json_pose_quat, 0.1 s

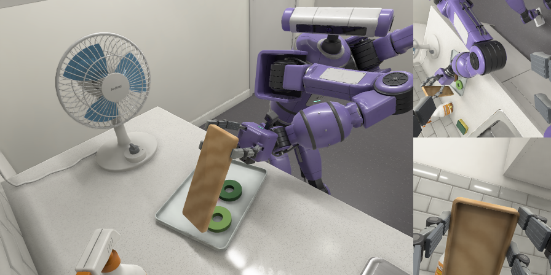R 448 -566 249, 37 -81 46, -92 -39 4, 85. L 512 52 427, -37 -55 -75, 14 76 -63, 128. Camera 910 -714 618, -79 19 -58, 30 95 -10
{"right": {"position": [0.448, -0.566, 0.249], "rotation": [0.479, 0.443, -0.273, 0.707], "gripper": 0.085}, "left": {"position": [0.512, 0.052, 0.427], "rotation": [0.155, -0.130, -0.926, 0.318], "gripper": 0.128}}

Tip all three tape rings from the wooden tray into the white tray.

{"right": {"position": [0.436, -0.592, 0.272], "rotation": [0.441, 0.456, -0.337, 0.695], "gripper": 0.073}}
